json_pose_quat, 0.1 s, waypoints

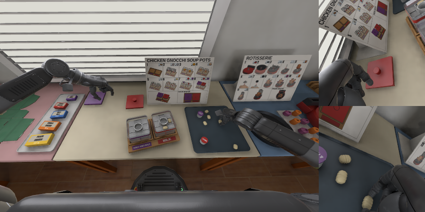R 406 -380 21, -1 0 -100, 95 -32 -1, 10, tips 15 29 124, 15 66 125, 7 44 69, -10 40 61, -21 39 56. L 488 289 163, 1 0 -100, -50 87 -1, 33, tips 15 -13 124, 15 -80 125, 6 -43 74, -10 -41 66, -21 -39 60. Base. Head -1 50. Camera 84 -1 587, 62 -1 -79, -1 -100 0
{"right": {"position": [0.406, -0.380, 0.021], "rotation": [0.002, -0.811, -0.584, 0.003], "gripper": 0.010, "thumb": [0.015, 0.029, 0.124], "index": [0.015, 0.066, 0.125], "middle": [0.007, 0.044, 0.069], "ring": [-0.010, 0.040, 0.061], "little": [-0.021, 0.039, 0.056]}, "left": {"position": [0.488, 0.289, 0.163], "rotation": [0.004, -0.257, 0.966, -0.003], "gripper": 0.033, "thumb": [0.015, -0.013, 0.124], "index": [0.015, -0.080, 0.125], "middle": [0.006, -0.043, 0.074], "ring": [-0.010, -0.041, 0.066], "little": [-0.021, -0.039, 0.060]}, "base": [0.000, 0.000, 0.000], "head": [-0.010, 0.873]}

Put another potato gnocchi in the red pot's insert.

{"right": {"position": [0.406, -0.360, 0.059], "rotation": [-0.001, -0.812, -0.584, 0.000], "gripper": 0.000, "thumb": [0.016, 0.035, 0.123], "index": [0.015, 0.059, 0.124], "middle": [0.007, 0.044, 0.067], "ring": [-0.010, 0.041, 0.059], "little": [-0.021, 0.040, 0.054]}, "left": {"position": [0.488, 0.290, 0.162], "gripper": 0.034, "index": [0.015, -0.081, 0.125], "middle": [0.006, -0.044, 0.073]}, "base": [0.000, -0.001, 0.000], "head": [-0.012, 0.860]}
